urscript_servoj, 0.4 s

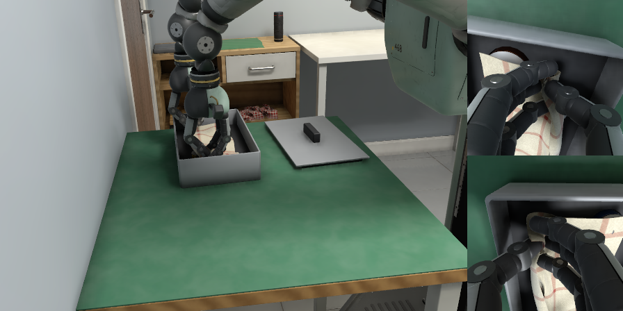R joints 117 26 -126 89 -66 25 -38, 595 -196 58, 1 1 -100, -99 -13 -1, 0, tips 0 -12 143, 23 -6 144, 0 5 147, -23 -4 144. L joints 118 2 -124 84 -59 30 1, 562 -4 56, 0 0 -100, 99 13 0, 1, tips 0 8 143, 23 3 144, 0 -10 147, -23 4 145. Torso joints 604. Base. Camera 592 906 449, -8 -91 -41, -99 11 -4
servoj([2.0465, 0.4559, -2.2053, 1.5456, -1.1571, 0.4285, -0.6565]) # right
rq_move(255) # right
set_thumb([0.000, -0.012, 0.143]) # right
set_index([0.023, -0.006, 0.144]) # right
set_middle([0.000, 0.005, 0.147]) # right
set_ring([-0.023, -0.004, 0.144]) # right
servoj([2.0582, 0.0263, -2.1714, 1.4725, -1.0262, 0.5315, 0.0115]) # left
rq_move(253) # left
set_thumb([0.000, 0.008, 0.143]) # left
set_index([0.023, 0.003, 0.144]) # left
set_middle([0.000, -0.010, 0.147]) # left
set_ring([-0.023, 0.004, 0.145]) # left
set_torso([0.604])
set_base([0.000, 0.000, 0.0000])

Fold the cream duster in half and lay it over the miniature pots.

servoj([2.0451, 0.4524, -2.2027, 1.5453, -1.1579, 0.4286, -0.6526]) # right
set_thumb([0.000, -0.007, 0.141]) # right
set_index([0.023, -0.003, 0.144]) # right
set_middle([0.000, -0.001, 0.144]) # right
set_ring([-0.023, -0.002, 0.145]) # right
servoj([2.0568, 0.0242, -2.1772, 1.4582, -1.0266, 0.5382, 0.0003]) # left
rq_move(255) # left
set_thumb([0.000, 0.003, 0.140]) # left
set_index([0.023, 0.001, 0.144]) # left
set_middle([0.000, -0.004, 0.144]) # left
set_ring([-0.023, 0.003, 0.144]) # left
set_base([0.000, 0.000, -0.0002])
